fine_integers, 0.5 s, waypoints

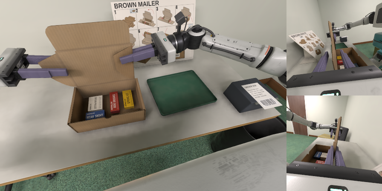R 508 -54 982, 5 98 -17, 100 -5 0, 8. L 522 140 979, -6 -98 -17, -100 6 0, 50. Base. Head -16 52. Camera 142 -21 1233, 59 -17 -79, -27 -96 0
50759,-5364,98172,-13762,-13103,-11615,781,52176,13969,97932,12860,-13641,10792,4984,0,0,0,-2784,9065

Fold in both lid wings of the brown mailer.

50778,-5383,97875,-13838,-13076,-11649,0,54546,23613,98083,12857,-13647,10780,4984,0,-1,-1,-2787,9063
